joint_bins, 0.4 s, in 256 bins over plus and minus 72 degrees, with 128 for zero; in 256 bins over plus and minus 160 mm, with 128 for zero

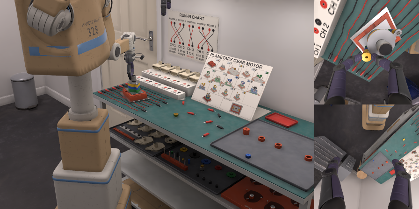R joints 153 -8 -141 68 -75 79 54, 385 -140 639, 0 0 -100, 0 100 0, 126, tips 0 -74 146, 0 74 147. L joints 1 13 77 85 13 -97 -2, 81 642 119, 0 1 -100, -3 -100 -1, 20, tips 0 18 145, 0 -18 146. Torso joints 712. Base. Camera 520 -1330 809, -13 91 -40, 99 14 -1

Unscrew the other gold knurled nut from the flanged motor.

128 128 128 128 128 128 128 255 128 128 128 128 128 128 128 128 128 128 129 128 130 12 128 139 133 128 113 135 128 128 128 128
